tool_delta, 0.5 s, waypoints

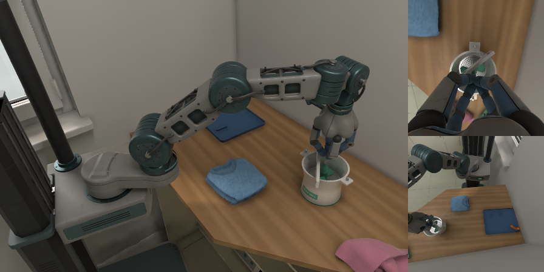R 311 626 717, 2 99 11, 99 0 -17, 10, tips 0 -14 159, 6 0 158, 0 15 159, -12 0 158. Base. Camera 793, -5 60 80, 100 8 0

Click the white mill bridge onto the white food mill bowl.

R502477500501489470524t500487498i520500499m500512498r485500499 B500500500
